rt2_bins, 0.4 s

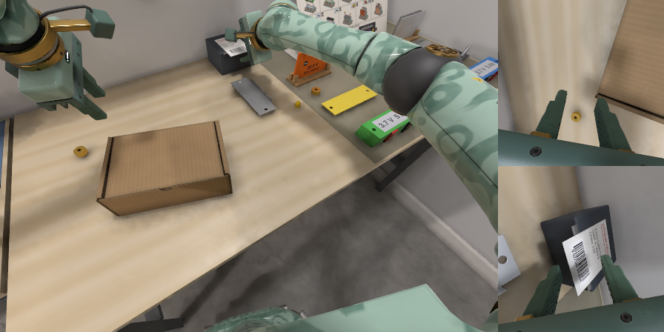R 839 -136 90, 78 26 -57, 54 18 82, 50. L 568 184 160, 35 1 -94, -94 -1 -35, 36. Base. Camera 206 -16 410, 55 -13 -82, -22 -98 0

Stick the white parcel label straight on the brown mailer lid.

0 129 129 128 128 129 128 233 128 128 128 128 128 128 172 128 128 128
